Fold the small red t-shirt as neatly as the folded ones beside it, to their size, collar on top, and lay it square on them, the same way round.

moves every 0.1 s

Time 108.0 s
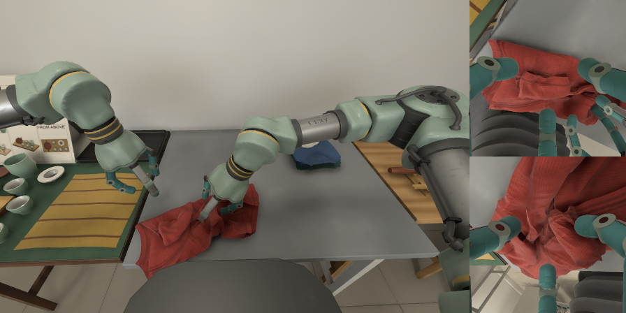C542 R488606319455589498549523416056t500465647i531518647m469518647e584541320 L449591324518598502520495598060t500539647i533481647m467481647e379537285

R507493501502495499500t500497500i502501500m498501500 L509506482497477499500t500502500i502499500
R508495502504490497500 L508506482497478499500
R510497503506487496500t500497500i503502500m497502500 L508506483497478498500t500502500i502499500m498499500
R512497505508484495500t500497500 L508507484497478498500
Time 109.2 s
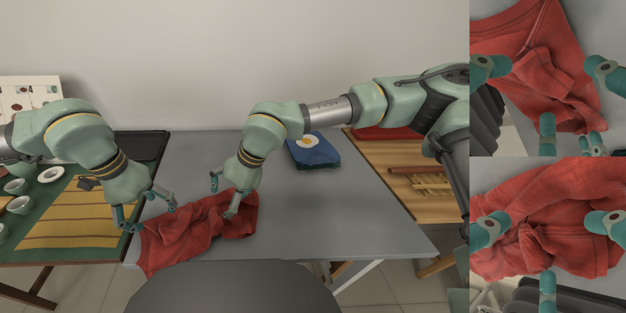C542 R499605325468595500582527450074t500455647i539523647m461523647e586532318 L455599311519598505450505587071t500544647i538478647m462478647e378545285

R513498506508483495500t500496500i503502500m497502500 L505509491497477499500t500502500i502499500m498499500
R511498504508483495500 L504509492497477499500
R509499504508483495500t500497500i503501500m497502500 L504510493497478499500i501499500m498499500
R506499502507485495500i502501500 L503510494498481499500t500501500i501499500
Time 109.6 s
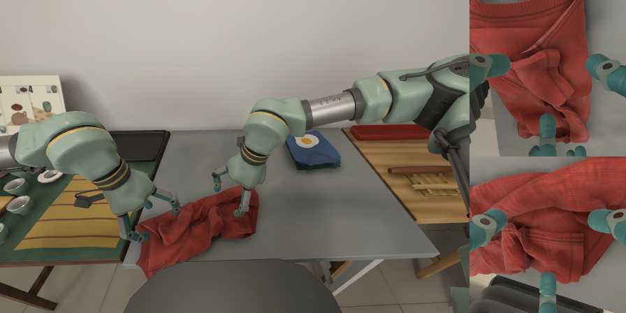C542 R503604327473596502591526469081t500451647i542524647m458524647e586529317 L456602309519598507431508572075t500546647i540477647m461477647e378548286

R503500501506488496500 L503510494498485499500e502506502
R501502500 L503510495499490499500
R500504500502496499500 L503511495
R500507499 L503512496
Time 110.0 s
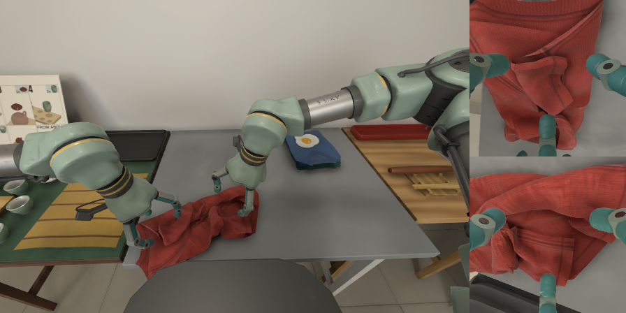C542 R504605327476597505595524480084t500450647i543525647m457525647e585527317 L457605307519598508422510562076t500546647i540477647m460477647e378549286

R500510499 L503513496
R500513499 L503513497
R499515499 L503513498
R499517498 L502513498
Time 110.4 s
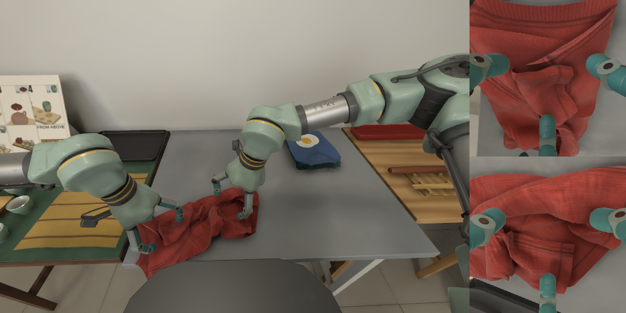C542 R503608327476597504595524480084t500450647i543525647m457525647e584530318 L457610307519598508422510561076t500546647i540477647m460477647e378552286

R498517498 L502513498
R499512499 L502510498
hold
hold
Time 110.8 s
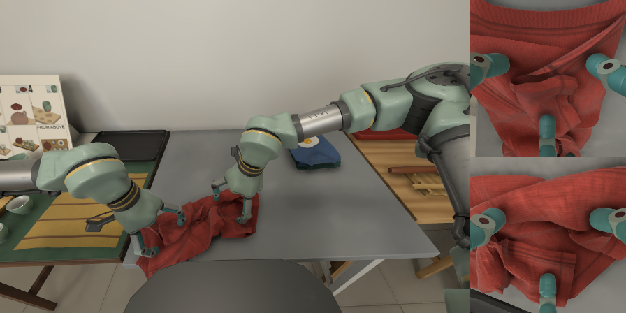C542 R503613327476597504595524480084t500450647i543525647m457525647e583533319 L458614306519598508422510561076t500546647i540477647m460477647e379554287

hold
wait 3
R502499499
hold
hold
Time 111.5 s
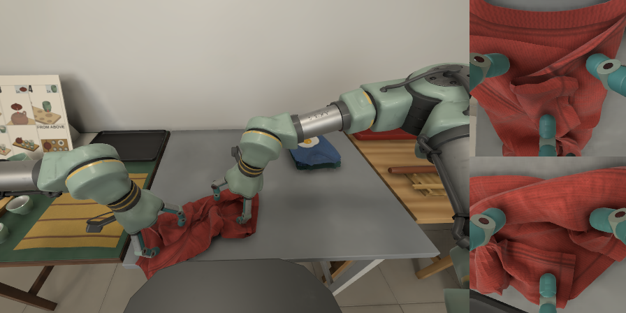C542 R503613327476597504595524480084t500450647i543525647m457525647e583533319 L458614306519598508422510561076t500546647i540477647m460477647e379555287

hold
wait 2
R501502499 L500502500
R501505499 L500504500
R501506499 L500505499
